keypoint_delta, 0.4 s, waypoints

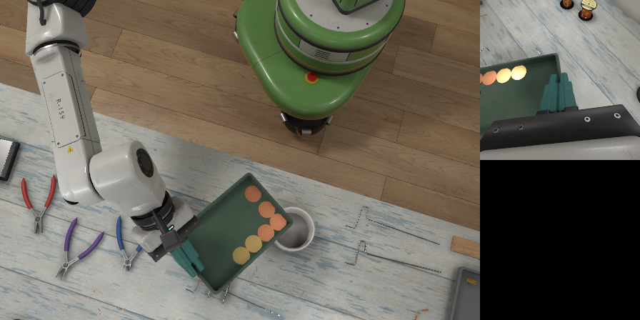R -86 838 38, 39 71 -59, -73 -15 -67, 5. Camera 1007, 0 96 26, 100 0 0

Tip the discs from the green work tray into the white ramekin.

R477528517500508516503518527
